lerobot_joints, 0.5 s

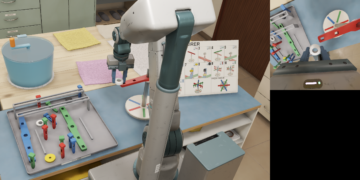R joints 13 18 3 112 -2 49 8, 500 -80 1064, 1 0 -100, -29 -96 0, 37. Torso joints 588. Base. Camera -497 534 1901, 65 -46 -60, -51 -85 10
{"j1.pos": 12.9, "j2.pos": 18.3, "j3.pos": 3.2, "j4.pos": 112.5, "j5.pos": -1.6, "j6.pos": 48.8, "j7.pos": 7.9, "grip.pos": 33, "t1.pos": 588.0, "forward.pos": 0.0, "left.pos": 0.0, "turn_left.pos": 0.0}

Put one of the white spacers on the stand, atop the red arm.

{"j1.pos": 23.2, "j2.pos": 21.2, "j3.pos": -2.2, "j4.pos": 98.5, "j5.pos": 1.0, "j6.pos": 59.9, "j7.pos": 0.2, "grip.pos": 25, "t1.pos": 587.9, "forward.pos": 0.0, "left.pos": 0.0, "turn_left.pos": 0.0}
